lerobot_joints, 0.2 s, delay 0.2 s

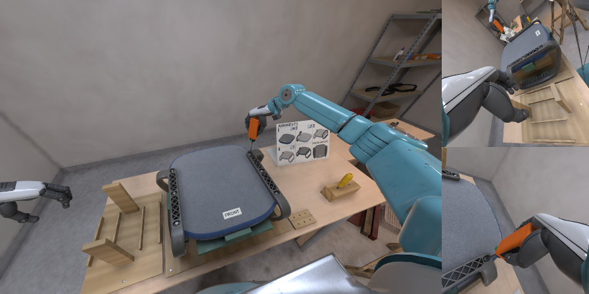R joints 71 50 -62 70 84 -60 -17, 594 -340 398, 3 0 -100, 86 51 2, 36, tips 12 22 124, 21 72 125, 4 74 125. L joints 70 76 -72 94 116 -65 -58, 424 372 386, 0 0 -100, -39 92 0, 50, tips 15 -14 124, 21 -79 125, 4 -79 125. Torso joints 495. Base. Head -17 41. Camera 101 -25 788, 72 -22 -66, -30 -95 0
{"right_j1.pos": 71.4, "right_j2.pos": 50.3, "right_j3.pos": -62.0, "right_j4.pos": 70.4, "right_j5.pos": 83.6, "right_j6.pos": -59.8, "right_j7.pos": -16.7, "right_grip.pos": 37, "right_thumb_x.pos": 12.3, "right_thumb_y.pos": 22.2, "right_thumb_z.pos": 123.6, "right_index_x.pos": 21.0, "right_index_y.pos": 72.2, "right_index_z.pos": 124.9, "right_middle_x.pos": 4.1, "right_middle_y.pos": 74.0, "right_middle_z.pos": 124.8, "left_j1.pos": 70.2, "left_j2.pos": 76.5, "left_j3.pos": -72.4, "left_j4.pos": 94.1, "left_j5.pos": 115.6, "left_j6.pos": -64.7, "left_j7.pos": -57.6, "left_grip.pos": 52, "left_thumb_x.pos": 15.0, "left_thumb_y.pos": -14.4, "left_thumb_z.pos": 123.9, "left_index_x.pos": 20.8, "left_index_y.pos": -79.0, "left_index_z.pos": 125.1, "left_middle_x.pos": 3.8, "left_middle_y.pos": -79.4, "left_middle_z.pos": 125.1, "t1.pos": 494.9, "forward.pos": 0.0, "left.pos": 0.0, "turn_left.pos": 0.0, "pan.pos": -17.3, "tilt.pos": 41.3}

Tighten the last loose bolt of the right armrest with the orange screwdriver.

{"right_j1.pos": 70.9, "right_j2.pos": 50.2, "right_j3.pos": -62.1, "right_j4.pos": 70.3, "right_j5.pos": 83.5, "right_j6.pos": -59.5, "right_j7.pos": -16.7, "right_grip.pos": 22, "right_thumb_x.pos": 17.8, "right_thumb_y.pos": 54.5, "right_thumb_z.pos": 112.8, "right_index_x.pos": 19.9, "right_index_y.pos": 52.7, "right_index_z.pos": 119.4, "right_middle_x.pos": 4.4, "right_middle_y.pos": 62.5, "right_middle_z.pos": 121.3, "left_j1.pos": 70.2, "left_j2.pos": 76.4, "left_j3.pos": -72.4, "left_j4.pos": 94.0, "left_j5.pos": 115.5, "left_j6.pos": -64.8, "left_j7.pos": -57.6, "left_grip.pos": 52, "left_thumb_x.pos": 14.8, "left_thumb_y.pos": -14.5, "left_thumb_z.pos": 123.9, "left_index_x.pos": 20.8, "left_index_y.pos": -78.9, "left_index_z.pos": 125.1, "left_middle_x.pos": 3.9, "left_middle_y.pos": -79.2, "left_middle_z.pos": 125.1, "t1.pos": 494.8, "forward.pos": 0.0, "left.pos": -0.2, "turn_left.pos": 0.0, "pan.pos": -17.4, "tilt.pos": 41.3}
